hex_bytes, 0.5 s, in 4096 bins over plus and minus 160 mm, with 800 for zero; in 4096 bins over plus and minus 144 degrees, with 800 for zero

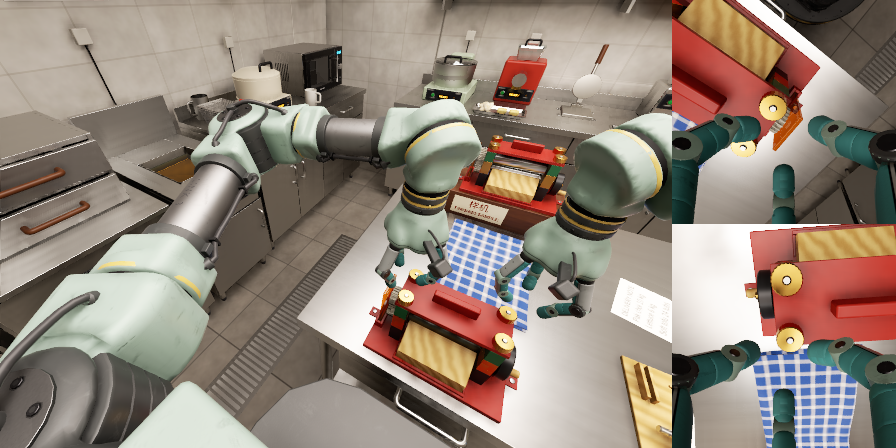R 309 369 256, 0 100 0, -42 0 91, 42, tips 0 -29 146, 25 14 147, -25 14 147. L 119 368 303, 0 100 0, -82 0 -57, 41, tips 0 29 147, 25 -14 146, -24 -14 146. Base. Head 31 40. Camera 578, 0 65 76, 100 0 0

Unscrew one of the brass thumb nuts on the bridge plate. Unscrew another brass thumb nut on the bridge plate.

8037FF7FF800800800B4980080080080080080080080080081C7F78107FF7FF803B43800800800800800800800800800800800800800800
